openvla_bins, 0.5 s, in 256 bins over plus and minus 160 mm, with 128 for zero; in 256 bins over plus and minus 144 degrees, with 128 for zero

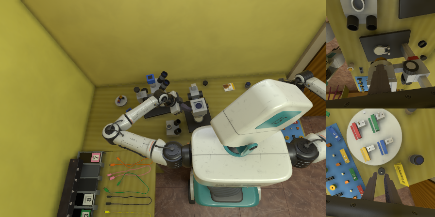R 756 -41 1196, 15 45 88, 50 -80 33, 22. L 158 6 1166, 66 26 70, -16 -86 48, 0. Base. Camera 1240, -16 -45 -88

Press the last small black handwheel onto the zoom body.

134 133 138 128 128 128 43 128 128 128 128 128 128 0 128 128 128
